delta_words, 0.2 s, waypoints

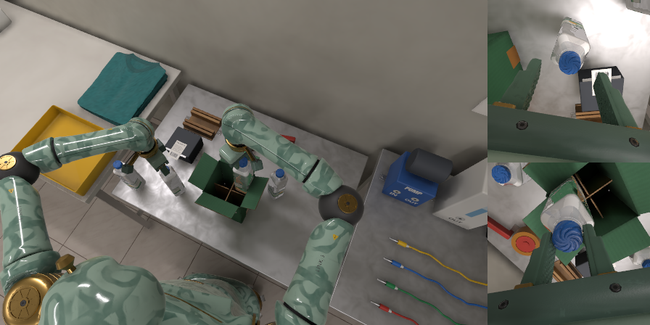R -24 789 356, 0 100 0, -72 0 -69, 32. L -303 900 391, 1 100 -1, -68 2 73, 60. Base. Camera 1887, -2 91 41, 100 2 0

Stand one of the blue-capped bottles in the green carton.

R left 1 down 39 near 1 tipaway 0 close 7 L near 1 B500500500
